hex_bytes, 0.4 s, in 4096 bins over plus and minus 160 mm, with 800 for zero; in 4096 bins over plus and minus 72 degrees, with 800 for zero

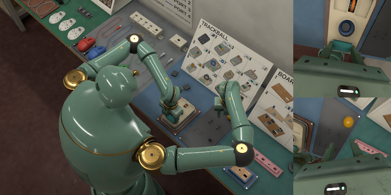R 226 1434 786, 1 100 0, 99 -1 -11, 48. L -20 1496 821, 0 100 1, 69 1 -73, 55. Base. Camera 1551, -8 84 53, 100 9 0

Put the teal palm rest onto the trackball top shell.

8008008008008008009037FD80388980080080097A800800800
